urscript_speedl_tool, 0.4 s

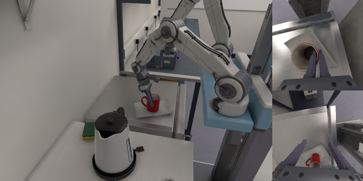R 207 549 1153, 0 100 0, 89 0 -46, 79. L 96 675 919, 33 93 -13, -37 0 -93, 8. Camera 745, 0 54 84, 100 0 0

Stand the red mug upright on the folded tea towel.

speedl(in_tool([0.000, 0.000, 0.000, 0.00, 0.00, 0.00]), a=5) # right
rq_move(4) # right
speedl(in_tool([-0.001, 0.000, 0.002, -0.01, 0.00, 0.00]), a=5) # left
rq_move(117) # left
